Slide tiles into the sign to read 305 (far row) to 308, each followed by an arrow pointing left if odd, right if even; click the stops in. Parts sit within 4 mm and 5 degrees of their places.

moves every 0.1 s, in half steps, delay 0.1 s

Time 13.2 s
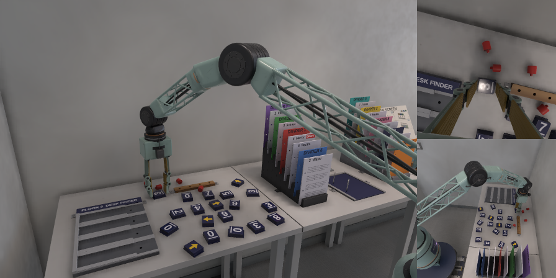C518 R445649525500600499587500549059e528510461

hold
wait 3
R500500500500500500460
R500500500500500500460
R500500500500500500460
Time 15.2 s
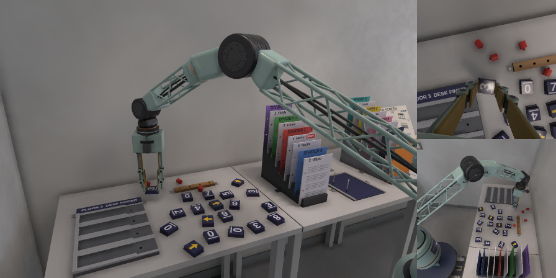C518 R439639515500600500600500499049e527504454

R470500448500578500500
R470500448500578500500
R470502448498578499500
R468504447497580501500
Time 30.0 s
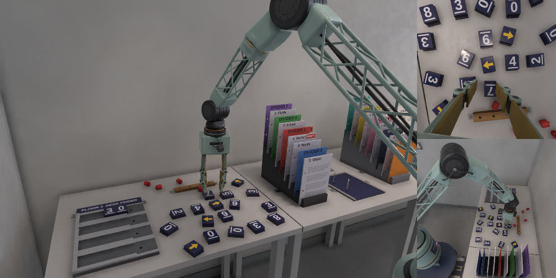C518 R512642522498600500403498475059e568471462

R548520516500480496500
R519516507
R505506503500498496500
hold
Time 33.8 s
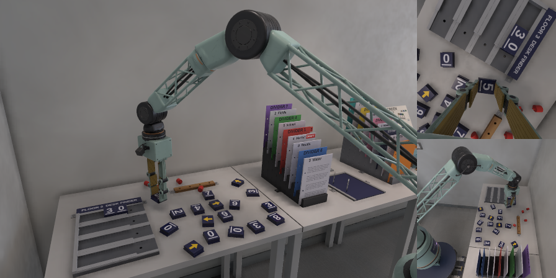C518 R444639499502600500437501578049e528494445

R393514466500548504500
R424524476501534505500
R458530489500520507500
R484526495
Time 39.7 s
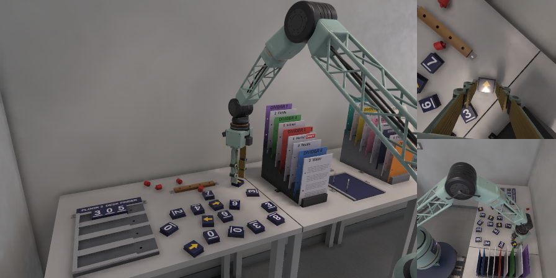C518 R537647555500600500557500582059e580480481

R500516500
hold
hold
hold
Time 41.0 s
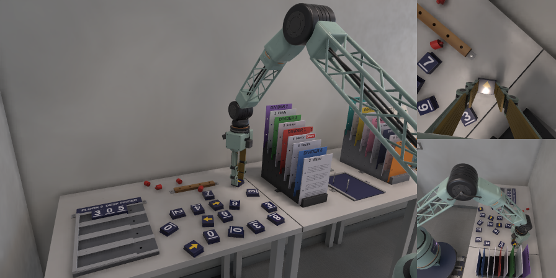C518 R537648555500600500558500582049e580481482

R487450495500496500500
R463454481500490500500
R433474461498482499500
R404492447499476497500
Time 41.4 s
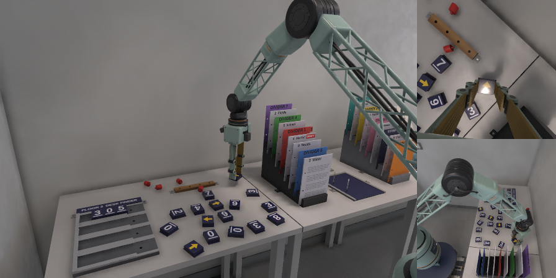C518 R529639551499600500552500585049e577477476

R390500438501472498500
R385500435500470500500
R385500435499470502500
R387502436498470503500
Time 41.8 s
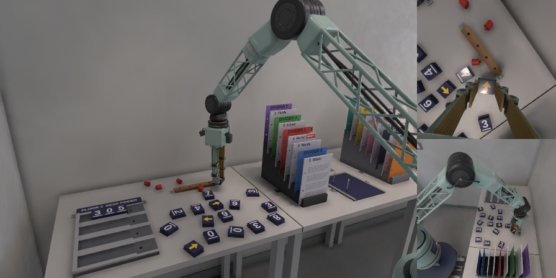C518 R509639540502600501536499593049e567478470

R385502435498470503500
R384500437498470503500
R385500435498470503500
R385500435500470504500
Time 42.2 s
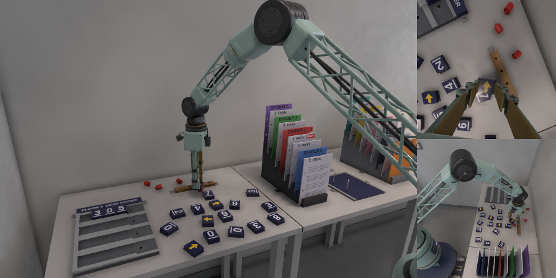C518 R486639527502600500515500599049e553482463

R385502435500468504500
R385502435499470502500
R385500435499470502500
R385502435499470502500
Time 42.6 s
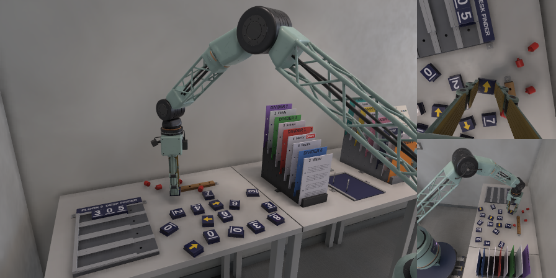C518 R462639513502600500493500600049e540488454

R384500437500470504500
R386502438500470504500
R390506438500470504500
R406514448500474504500
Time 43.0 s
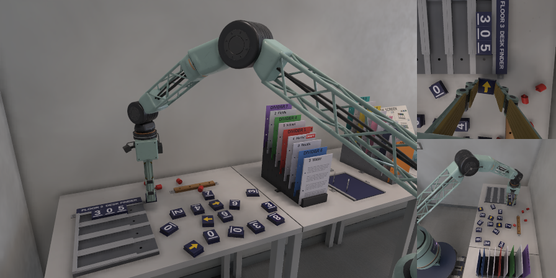C518 R439639500502600500472500596049e527497446

R432522463500482504500
R461528480500490504500
R485526494
R499522502
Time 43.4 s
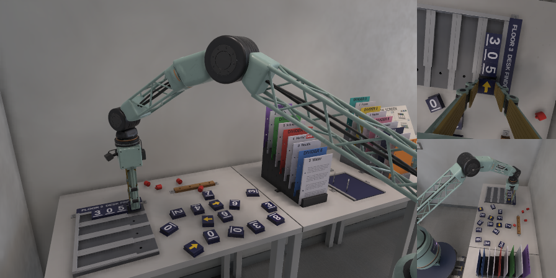C518 R426645493501600501461500592049e518507442

R502514504
R502510501
hold
hold
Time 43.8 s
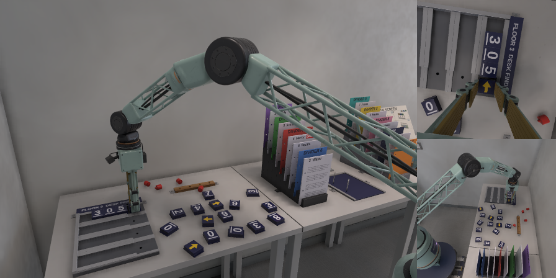C518 R426646493500600500461500592049e518507442

R489504496
R476502490
R457502482
R449502477
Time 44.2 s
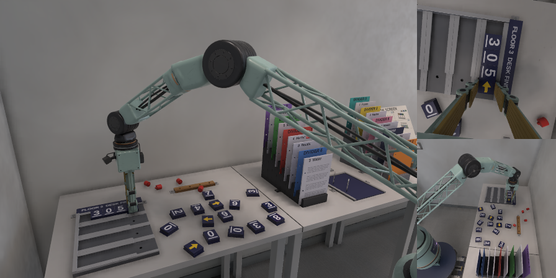C518 R423646492500600500461500592049e516509442

R452504479
R467502485
R482502492
hold
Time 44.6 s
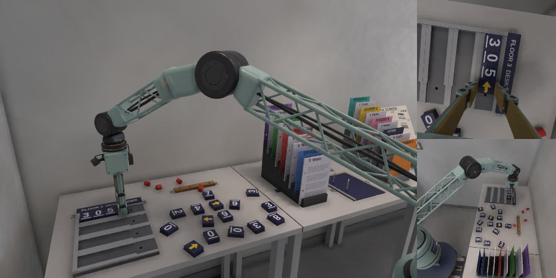C518 R415646488501600500461500592049e511515439

hold
R500502500499502502510
hold
R500502500
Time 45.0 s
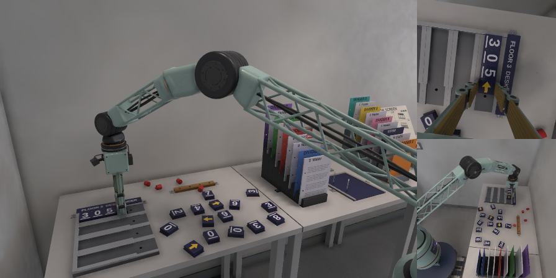C518 R414646488500600500461500592056e511515439

hold
R500500500
R502488501500498500500
R510476503
R535470511500492500500
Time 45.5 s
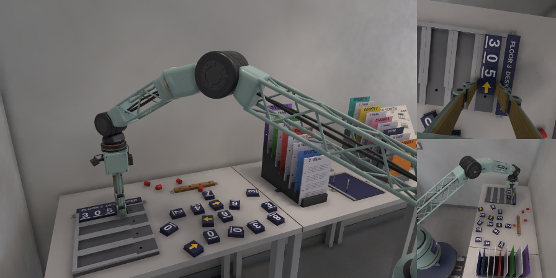C518 R414646488500600500461500592059e512515439

R564478521500484500500
R596486530500476500500
R615494537500472500500
R626498538498470499500
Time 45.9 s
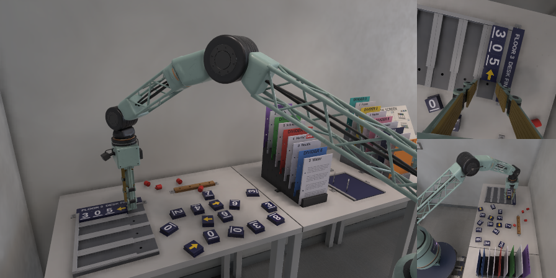C518 R429641492499600501449499586059e523499442

R625498540499468497500
R623498539500468496500
R623498539500470496500
R625500540499470495500
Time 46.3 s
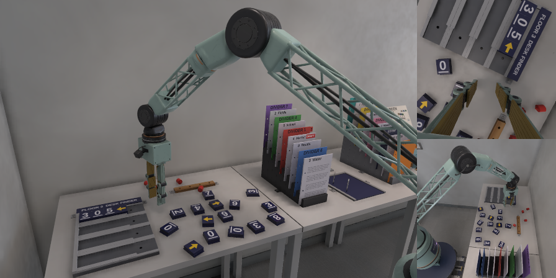C518 R451641499498600501433498575059e533488446

R626500538498470496500
R623500539499470497500
R623500539500470496500
R623498539500468496500
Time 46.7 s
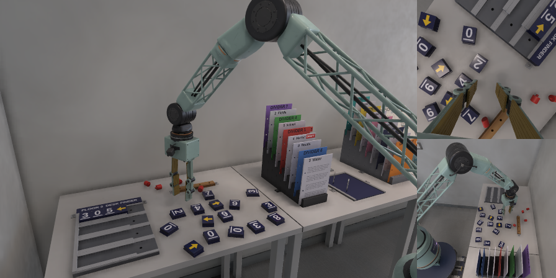C518 R480641508498600500417498556059e551476453

R623500539500468496500
R626498538500470496500
R623500539500470496500
R625500540500470496500
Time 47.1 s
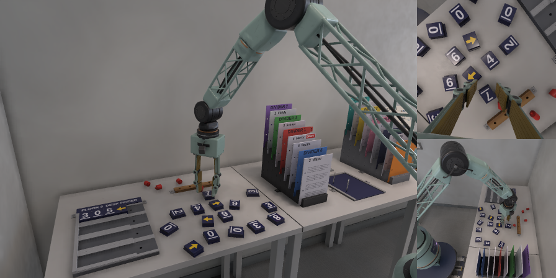C518 R506641516498600500407498536059e565470458

R623500539500470496500
R625500540500470496500
R623502539500470496500
R619506539500470496500
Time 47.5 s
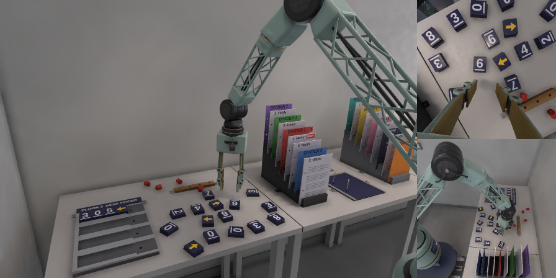C518 R531641524498600500401498515059e579466464

R605510533500474496500
R575518525500482496500
R542520515500490496500
R515514506
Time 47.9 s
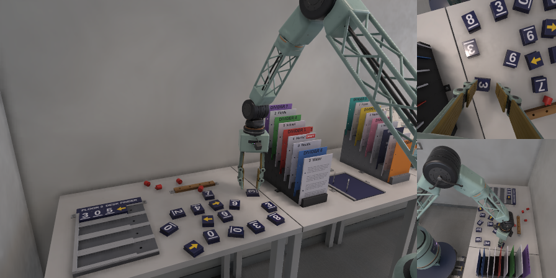C518 R549643530498600500400498500059e587465469

hold
hold
R499500502501500498500
R499502502
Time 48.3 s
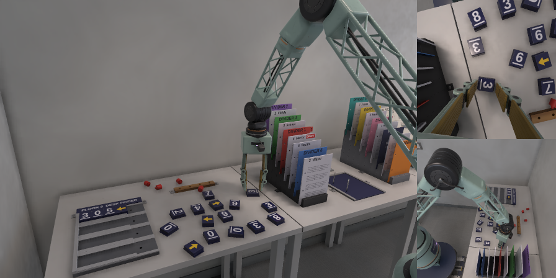C518 R551645530500600500400500498059e587466470

R500508500
R500516500
R500520500
R500520500
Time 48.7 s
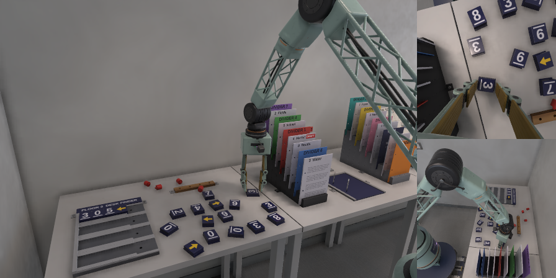C518 R551647531500600500400500498059e586467471

R501514498
hold
R500500500
hold
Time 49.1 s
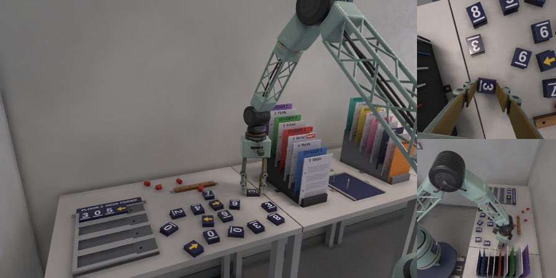C518 R551650530500600500400500498059e585468472

R500500500500500500460
R500500500500500500460
R500500500500500500460
hold
R500500500500500500460
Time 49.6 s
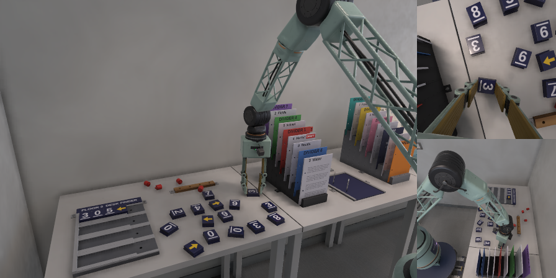C518 R551649530500600500400500498049e585468472

R500500500500500500490
R500498500500500500490
R500486500500500500490
R498470499
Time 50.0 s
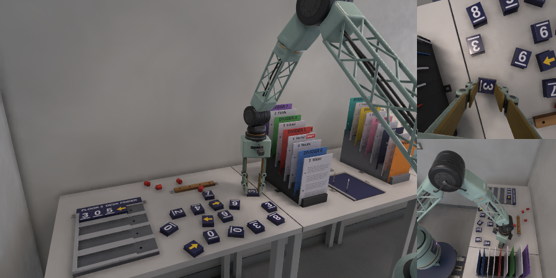C518 R551649530500600500400500498049e586468471

R490454494500504500500
R475450488500508500500
R443464474500516500500
R411486458498526499500
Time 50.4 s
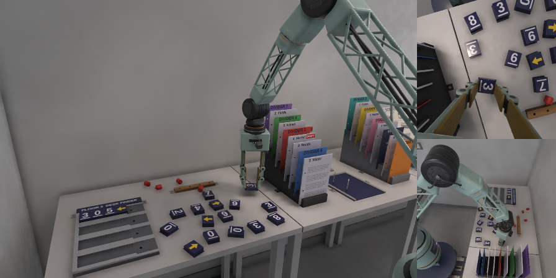C518 R548640529500600501400500502049e587464467

R387500448498532499500
R380500444500534500500
R379500441501534503500
R379500441500534504500
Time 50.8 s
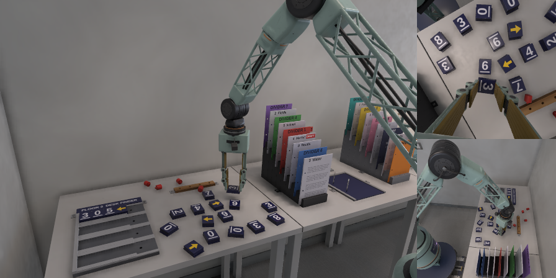C518 R522639517502600501404501528049e571465458

R378502443498534503500
R378502443498534503500
R378502443498536503500
R379500441500536504500
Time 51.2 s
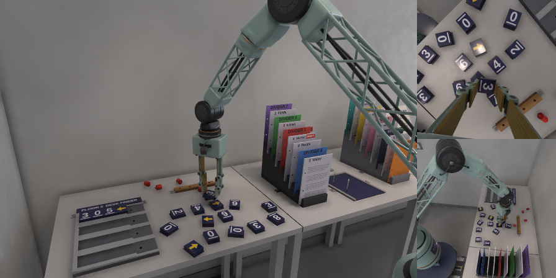C518 R498640505502600501414502551049e557470450

R378500443500534504500
R378500443500534504500
R378502443500534504500
R378502443500536504500
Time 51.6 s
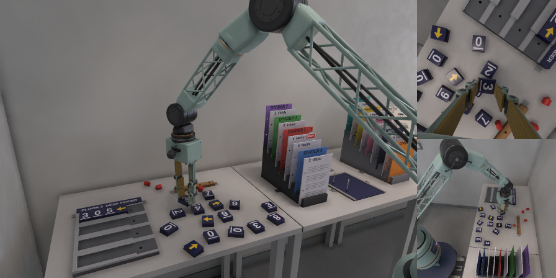C518 R473639493502600501429501570049e543476442

R379502441500536504500
R378502443500534504500
R380504444500534504500
R387508448500532504500
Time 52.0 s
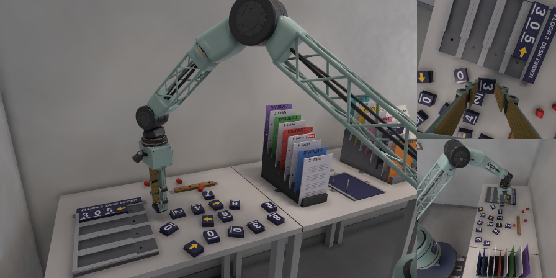C518 R451639482502600501446500584049e533482437

R410520459500524504500
R442526473499516506500
R472530488499508506500
R494524499
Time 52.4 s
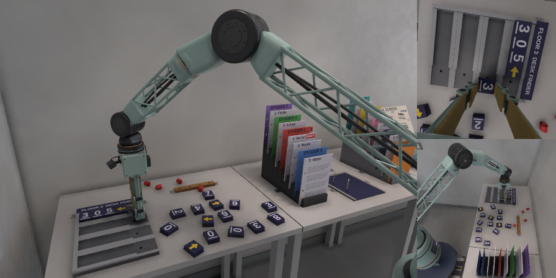C518 R435643474502600501461500592049e522492432

R501518503
R501514503
hold
hold
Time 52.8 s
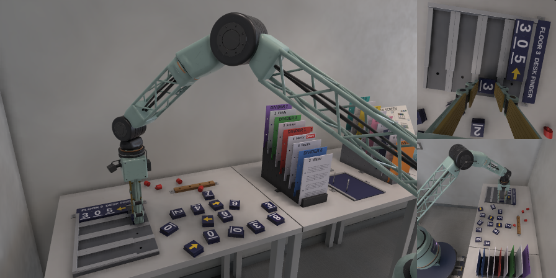C518 R434646474500600500461500592049e521494432

R490504497
R477504491
R459504483
R450504478
R454504480500500500500
